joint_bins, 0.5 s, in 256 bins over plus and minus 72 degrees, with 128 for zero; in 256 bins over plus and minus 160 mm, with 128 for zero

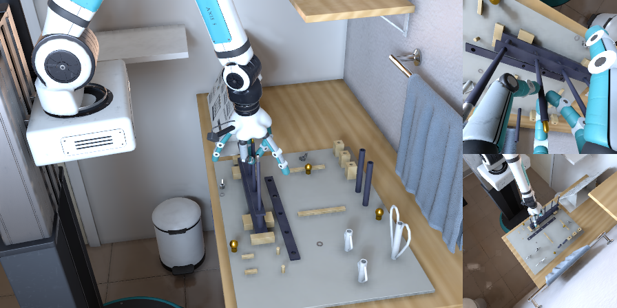R joints 4 27 136 35 14 -92, 440 8 941, 11 13 -99, 57 80 17, 16, tips 0 -14 143, 92 -30 144, 10 13 146, -7 15 146, -93 -30 144. Torso joints 801. Camera 199 -989 1635, 15 82 -55, 97 -22 -6

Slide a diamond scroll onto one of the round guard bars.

130 115 119 95 149 179 51 128 126 129 137 125 121 129 129 128 126 129 128 120 125 121 128
